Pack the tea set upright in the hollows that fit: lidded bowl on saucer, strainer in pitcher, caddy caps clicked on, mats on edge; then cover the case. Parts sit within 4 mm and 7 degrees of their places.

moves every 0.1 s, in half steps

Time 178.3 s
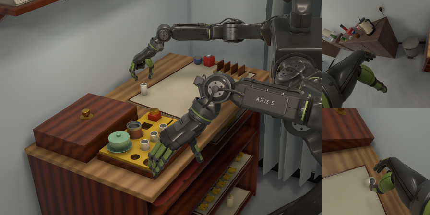C529 R468711699499600500400499501046t515517625i524578626m506578625r490540566l479539559e568664696 L504662468500600500597500523096t515512623i521394624m504394625r487393622l472396602e598625445

R500520534502508499500
R501522515
R502518506
hold
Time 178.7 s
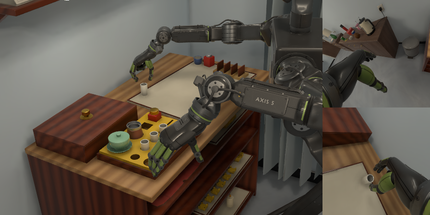C529 R468714702499600500400499503046t515517625i524578626m506578625r490540566l479539559e567665695 L504662468500600500597500523096t515512623i521394624m504394625r487393622l472396602e598625445

hold
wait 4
R501500497
hold
hold
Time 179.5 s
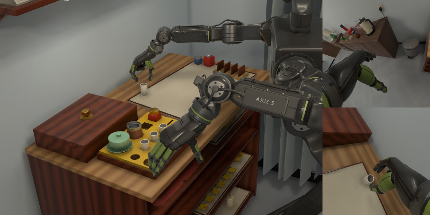C529 R468714702499600501400499503046t515517625i524578626m506578625r490540566l479539559e568665695 L504662468500600500597500523096t515512623i521394624m504394625r487393622l472396602e598625445

hold
R500516500
R497530499499500503500
R499536498
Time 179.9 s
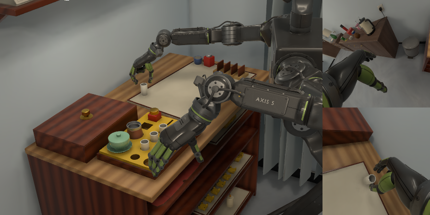C529 R467718702498600500400498503046t515517625i524578626m506578625r490540566l479539559e567666694 L504662468500600500597500523096t515512623i521394624m504394625r487393622l472396602e598625445

R500536500t500506500i500494500m500495500
R500530500
R502522499t500506500i500494500m500495500
Rt500505500i500494500m500495500
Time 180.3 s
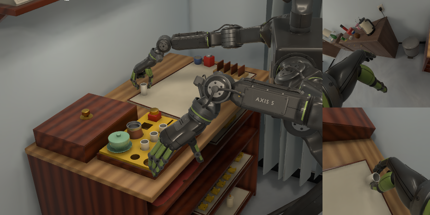C529 R467724701498600500400498503034t515523625i524571626m506572625r490540566l479539559e567669693 L504662468500600500597500523096t515512623i521394624m504394625r487393622l472396602e598625445

Rt500505500i500494500m500495500
Rt500506500i500494500m500495500
Rt500506500i500494500m500495500
Rt500501500i500499500m500495500
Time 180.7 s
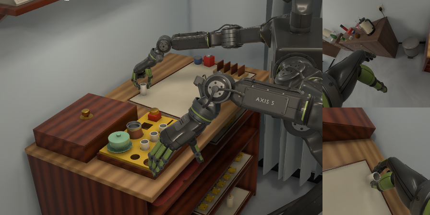C529 R467723701498600500400498503026t515525625i524566626m506567626r490540566l479539559e567669693 L504662468500600500597500523096t515512623i521394624m504394625r487393622l472396602e598625445

Rt501507498i499496499m500498499
Rt501513496i499494498m500497498r500500498l500500498
Rt501514496m500497498r500500497
R503498501t501512497i499493498m500496498l501500497
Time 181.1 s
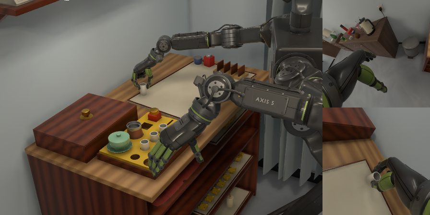C529 R467723701498600500400498503024t515527624i524566626m506567625r490540564l479539558e567669693 L504662468500600500597500523096t515512623i521394624m504394625r487393622l472396602e598625445

R502482499m500495498r500500497
R501458497r500500497l501501497
R499434485
R501420470r500500497l500500498
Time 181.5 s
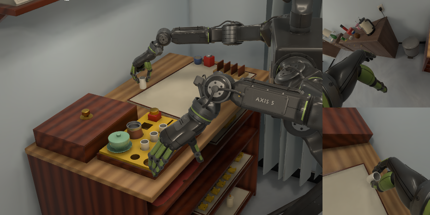C529 R467715700498600500400498503024t515527624i524566626m506567625r491540561l479540555e568666695 L504662468500600500597500523096t515512623i521394624m504394625r487393622l472396602e598625445

R500428443500494500500t502512497i498492498m500494498l500500498e499468511
R500446418500488500500t502514497r499501497l500500498
R499472401499486498500t502514496i499491497m500493498l500501498
R499492395499486498500t502515496
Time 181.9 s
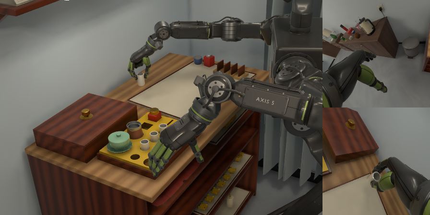C529 R467703683498600500400498496024t515527624i524566626m506567625r490540557l479540552e567662695 L504662468500600500597500523096t515512623i521394624m504394625r487393622l472396602e598625445

R499500393500488500500r500501499l500501499
R499500393500488500500
R501502394500488500500
R501502394498488501500r500502499e469502476
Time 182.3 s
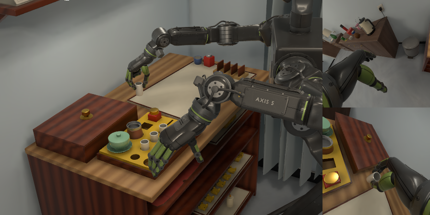C529 R467702656498600500401498485024t515527624i525565625m506566625r490541557l478541551e562665691 L504662468500600500597500523096t515512623i521394624m504394625r487393622l472396602e598625445

R501502394497488499500e463498472
R499500393500488500500
R499500393500488500500
R499500395500488500500
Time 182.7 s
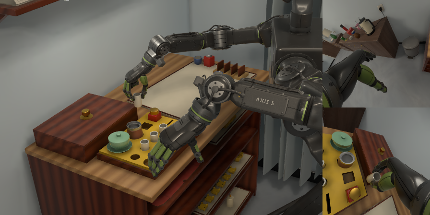C529 R466702632499600500403499476024t515527624i525565625m506566625r490543556l478541551e554666684 L503662468500600500597500523096t515512623i521394624m504394625r487393622l472396602e598625445

R499500395498488501500
R501502394498488501500
R502502396500488500500
R501500394500486500500e457492440
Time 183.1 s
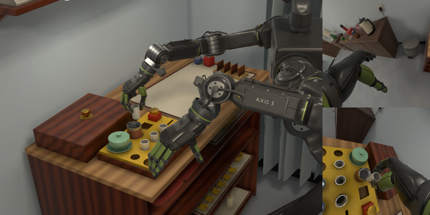C529 R466702612499600500405499468024t515527624i525565625m506566625r490543556l478541551e545668672 L504662468500600500597500523096t515512623i521394624m504394625r487393622l472396602e598625445

R501500394500488500500
R499500395500488500500
R502502396498488501500t503515496l500501500
R502502396499488503500
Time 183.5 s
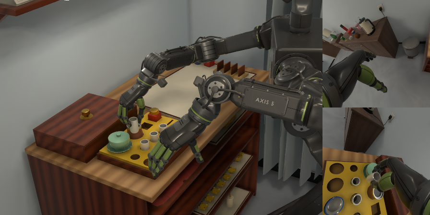C529 R466703585499600499409499458024t515527625i525565625m506566625r490543556l478542551e537667657 L503662468500600500597500523096t515512623i521394624m504394625r487393622l472396602e598625445

R500512405501488502500
R500524418500488500500
R501538445
R503546470
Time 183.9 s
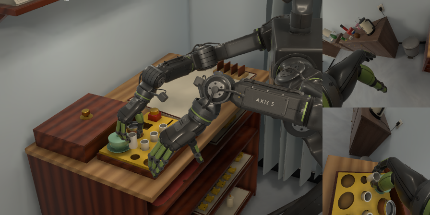C529 R466709569499600500412499452024t516527625i525565625m506566625r490543556l478542551e534669642 L503662468500600500597500523096t515512623i521394624m504394625r487393622l472396602e598625445

R503542489e502510487
R504532499e501504496
R503516501
hold
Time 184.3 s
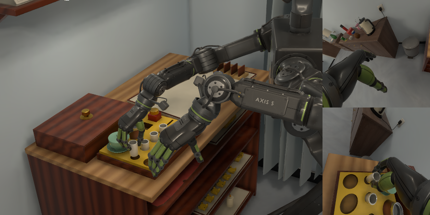C529 R466714568499600499412499453024t516527625i525565625m506566625r490543556l478542551e534671641 L504662468500600500597500523096t515512623i521394624m504394625r487393622l472396602e598625445

hold
hold
hold
R504506501499498504500
R509512501500498506500
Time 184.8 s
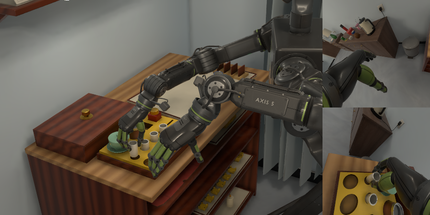C529 R466715568498600499412498452024t516527625i525565625m506566625r490543556l478542551e535672641 L504662468500600500597500523096t515512623i521394624m504394625r487393622l472396602e598625445

R507516502
R503516503
R503520501
R503524501
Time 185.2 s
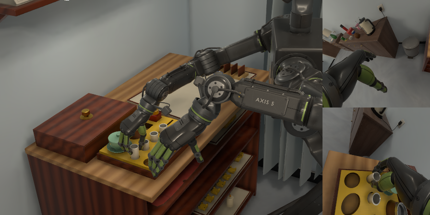C529 R467719568496600499413497452024t516527625i525565625m506566625r490543556l478542551e536674642 L504662468500600500597500523096t515512623i521394624m504394625r487393622l472396602e598625445

R503524501
R501522502
R501514502
hold
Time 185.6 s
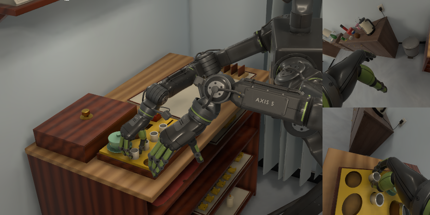C529 R466723568496600499413496452024t516527625i525565625m506566625r490543556l478542551e537676641 L504662468500600500597500523096t515512623i521394624m504394625r487393622l472396602e598625445

hold
hold
hold
R503502503
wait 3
Rt501508498i499496499m500497499
Rt500499500i500499500m500499500
Rt500498500i500502500m500502500
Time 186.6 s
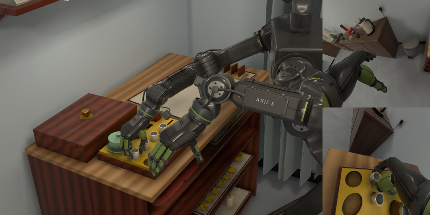C529 R467723568496600499413496452025t515526625i525566626m506567625r490543556l478542551e537676641 L504662468500600500597500523096t515512623i521394624m504394625r487393622l472396602e598625445

Rt500496500i500504500m500504500
Rt500493500i500509500m500509500r500499502l500499501
Ri499508500r500497503l501498505
Rt500497500i499504500m500503500r500498506l500499503
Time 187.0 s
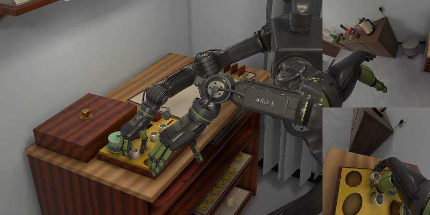C529 R467723568496600499413497452037t515521625i525573626m506573625r490542557l478541552e537676641 L504662468500600500597500523096t515512623i521394624m504394625r487393622l472396602e598625445

Rr500499504l501498503
R503490501l501498503
R503470501r500500502
R502450506t500506500i500489500m500490500r500500504l500500504
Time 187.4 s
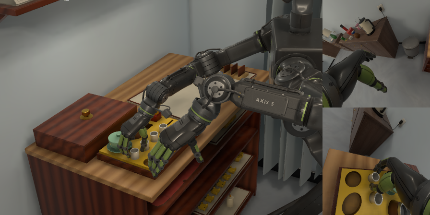C529 R467720568496600499413497452041t515519625i524575626m506575625r490540562l479539557e536675642 L503662468500600500597500523096t515512623i521394624m504394625r487393622l472396602e598625445

R504440511
R512452530500504500500t500505500i500494500m500495500
R523476558500510500500t500505500i500498500m500497500e509486558
R532494584500514500500t500505500e521498577
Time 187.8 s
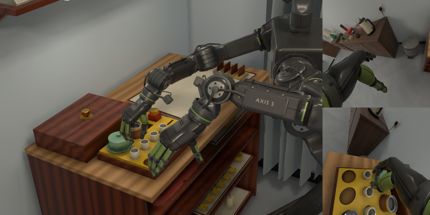C529 R469710575496600500411496455025t515526625i524565626m506566625r490540566l479539560e536671650 L504662468500600500597500523096t515512623i521394624m504394625r487393622l472396602e598625445

R540500596500516500500t500503499i500497499m500498499e534506584
R544502601499516498500t500507498i499496499m500496499r500500499l500500498e540506584
R544502601499518498500t499501500i499500500m500501500r500500501l500500499e544502582
R545504599499518498500i500502501m500501501r500500501
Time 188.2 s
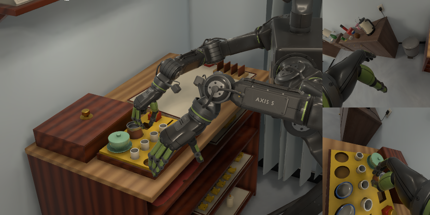C529 R478710597496600500406496467016t515532624i523562625m506563625r490540565l478539559e546673669 L504662468500600500597500523096t515512623i521394624m504394625r487393622l472396602e598625445

R547502598500516500500t500498501l500500501
R548502600500516500500i501501500
R549504600499518498500
R551502597499518498500
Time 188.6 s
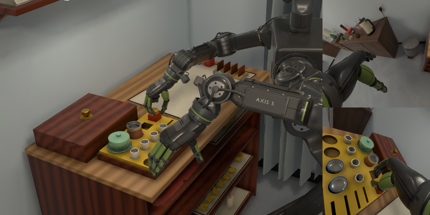C529 R488710619496600500402496480020t515530624i524564626m506564626r490540566l478539560e560673686 L504662468500600500597500523096t515512623i521394624m504394625r487393622l472396602e598625445

R553502596499518498500e571474563
R554504594499518498500e574468560
R556504593500516500500
R558504595502516499500
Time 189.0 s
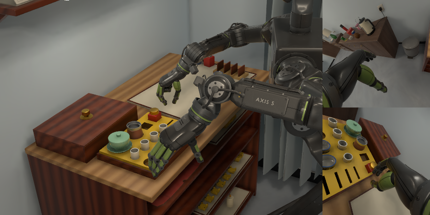C529 R500710640496600500400496493020t515530624i524564626m506564626r490540566l478539560e578668699 L504662468500600500597500523096t515512623i521394624m504394625r487393622l472396602e598625445

R558500593499518498500
R560502592499518498500
R562502591500518500500
R563504591500518500500
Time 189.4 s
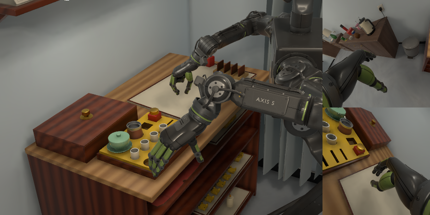C529 R513710660497600500400497507020t515530624i524564626m506564626r490540566l478539560e598658708 L504662468500600500597500523096t515512623i521394624m504394625r487393622l472396602e598625445

R565502588499516498500
R564502586499516498500
R566504586500518500500
R568504585500518500500
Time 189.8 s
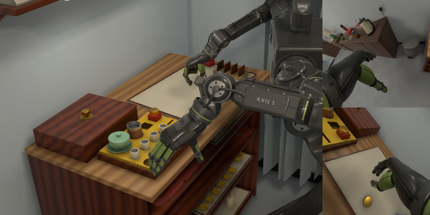C529 R528710679497600500402497520020t515530624i524564626m506564626r490540566l478539560e618641709 L504662468500600500597500523096t515512623i521394624m504394625r487393622l472396602e598625445

R569502583499518498500
R571504582499518498500e566432476
R574504583500516500500
R573502581502516499500
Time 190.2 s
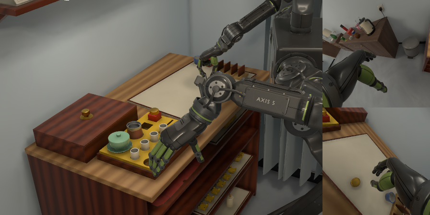C529 R543710698497600500406498533020t515530624i524564626m506564626r490540566l478539560e632626704 L504662468500600500597500523096t515512623i521394624m504394625r487393622l472396602e598625445

R574504579501518497500
R576504576499518498500
R576504576500516500500
R577504576500516500500
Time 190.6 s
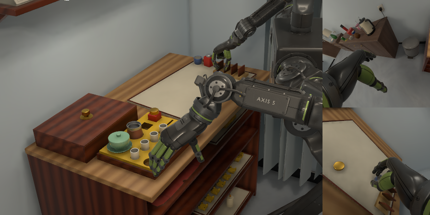C529 R560711715498600500411498545020t515530624i524564626m506564626r490540566l478539560e640616698 L504662468500600500597500523096t515512623i521394624m504394625r487393622l472396602e598625445

R579504573499518498500
R574502566499516498500
R565502559502514499500
R556504549502512499500
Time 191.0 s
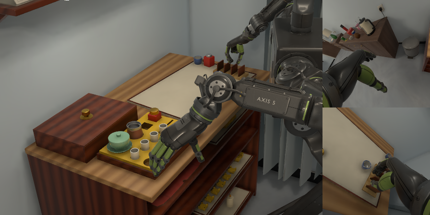C529 R576711730498600500417499556020t515530624i524564626m506564626r490540566l478539560e643609694 L504662468500600500597500523096t515512623i521394624m504394625r487393622l472396602e598625445

R544506538500510500500
R531512525499508498500
R514520512
R503522503
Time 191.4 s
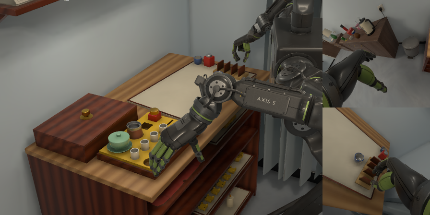C529 R584713736499600500420499560020t515530624i524564626m506564626r490540566l478539560e643609694 L504662468500600500597500523096t515512623i521394624m504394625r487393622l472396602e598625445

hold
hold
hold
hold
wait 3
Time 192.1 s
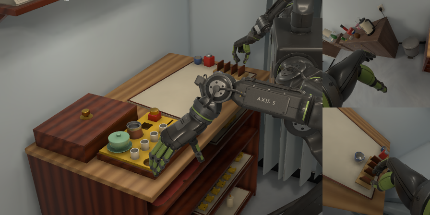C529 R584714736499600500420499560020t515530624i524564626m506564626r490540566l478539560e644611694 L504662468500600500597500523096t515512623i521394624m504394625r487393622l472396602e598625445

R495504497
hold
hold
hold
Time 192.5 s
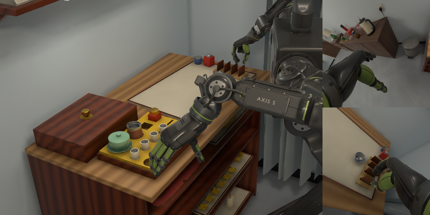C529 R583714736499600500420499560020t515530624i524564626m506564626r490540566l478539560e644611694 L504662468500600500597500523096t515512623i521394624m504394625r487393622l472396602e598625445

R501516496500504500500
R502528493500506500500
R501534496
R501534497t500506500i500494500m500494500
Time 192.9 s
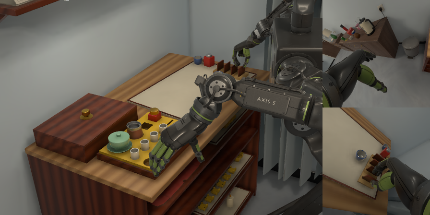C529 R584719735499600500422499562019t515530625i524564626m506564626r490540566l478539560e648617694 L504662468500600500597500523096t515512623i521394624m504394625r487393622l472396602e598625445

R499528498
R498522501t500505500i499494500m500494500
Rt500505500i499494500m500494500
R499506498t500505500i500494500m500494500
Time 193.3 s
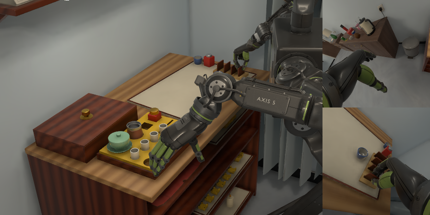C529 R584723735499600500422499562006t515536625i523557626m506557626r490540566l478539560e649622695 L504662468500600500597500523096t515512623i521394624m504394625r487393622l472396602e598625445

Rt500505500i500494500m500494500
Rt500505498i500497499m500497498r500500499
Rt501513495i498495497m499495496r500500497l501501498
Rt502521491i498492495m499492494
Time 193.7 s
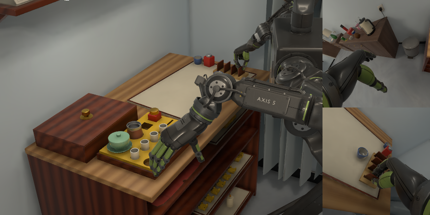C529 R584723735499600500422499562002t515537625i524554626m506554626r490540565l479539559e649622695 L504662468500600500597500523096t515512623i521394624m504394625r487393622l472396602e598625445

Rm499491495r500500497l501500497
Rt502520492i498490496m499490495r500500497l500500498
R497498499r500500497l500500498
R497482499r500500497l500500498
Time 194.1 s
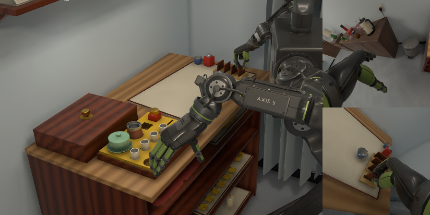C529 R584722735499600500422499562001t515539624i524555625m506554625r490540561l479540556e649621695 L504662468500600500597500523096t515512623i521394624m504394625r487393622l472396602e598625445

R500460500r500500497l501501498
R500438500
R495424497r500501497l500501498
R480432490
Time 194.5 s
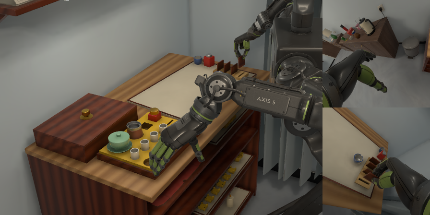C529 R584707735499600500422499562001t515539624i524555625m505554625r491541558l479541553e644606692 L504662468500600500597500523096t515512623i521394624m504394625r487393622l472396602e598625445

R464452480
R443478466i497489496r499501499l500501498
R421496452498498501500
R412504443
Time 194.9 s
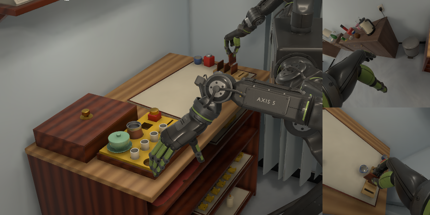C529 R570702726499600500421500562001t515539624i523554626m505554625r490542556l478542551e640603691 L504662468500600500597500523096t515512623i521394624m504394625r487393622l472396602e598625445

R412504438500498500500r500502499
R413502434
R414504429500496500500
R419504426
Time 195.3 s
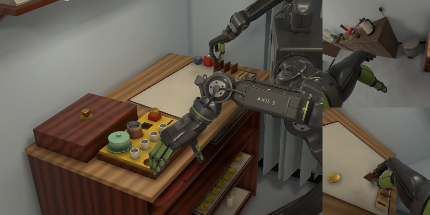C529 R553702713499600500420499560001t515539624i523554626m505554625r490543556l478542551e637614699 L504662468500600500597500523096t515512623i521394624m504394625r487393622l472396602e598625445

R423504420500498500500
R426504417500498500500
R432504415500496500500
R437504411
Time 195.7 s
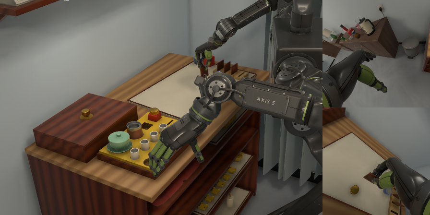C529 R535702693499600500419499558001t515539624i523554626m505554625r490543556l478542551e625630707 L504662468500600500597500523096t515512623i521394624m504394625r487393622l472396602e598625445

R442502407500498500500
R447502404
R451504402499496498500
R459504400
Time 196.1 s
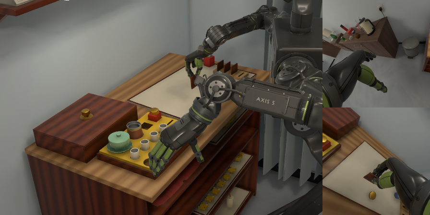C529 R524702671500600500417500556001t515539624i523554626m505554625r490543556l478542551e606655709 L504662468500600500597500523096t515512623i521394624m504394625r487393622l472396602e598625445

R464504398500498500500e390586467
R470504396500496500500
R476502394
R482502392500498500500
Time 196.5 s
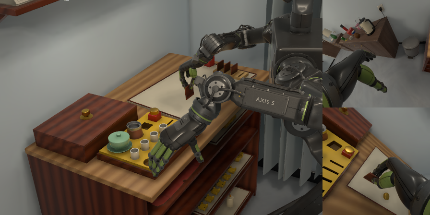C529 R518702651500600500416500555001t515539624i523554626m505554625r490543556l478542551e582673699 L504662468500600500597500523096t515512623i521394624m504394625r487393622l472396602e598625445

R485502391500498500500e393532430
R490502394499496498500e395496436
R494502397e391450445
R499502408500498500500e402434450
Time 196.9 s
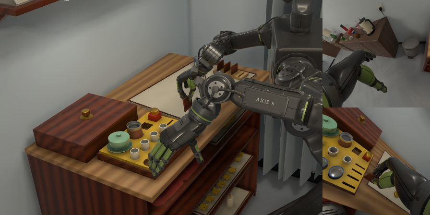C529 R516702624500600500415500553001t515539624i523554626m505554625r490543556l478542551e559673685 L504662468500600500597500523096t515512623i521394624m504394625r487393622l472396602e598625445

R502500423500498500500e421438450
R503502440e443456455
R503504457e461470464
R503514478m500491496e479482480
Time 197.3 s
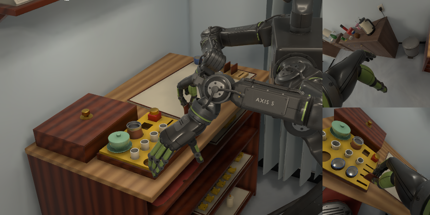C529 R516703612500600500415500552001t515539624i523554626m505554625r490543556l478542551e545663675 L504662468500600500597500523096t515512623i521394624m504394625r487393622l472396602e598625445

R502520493e491490492
R502514499
R503506501
hold
hold
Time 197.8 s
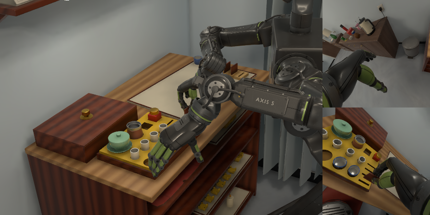C529 R516705612500600500415500552001t515539624i523554626m506554626r490543556l478542551e545663674 L504662468500600500597500523096t515512623i521394624m504394625r487393622l472396602e598625445

hold
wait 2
R504500505
hold
hold
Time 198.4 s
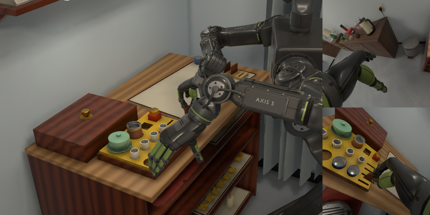C529 R516705612500600500415500552001t515539624i523554626m506554626r490543556l478542551e545663675 L504662468500600500597500523096t515512623i521394624m504394625r487393622l472396602e598625445

hold
R502516499502498499500e492484496
R503528497505496496500e487476492
R503532495504496494500e486478490
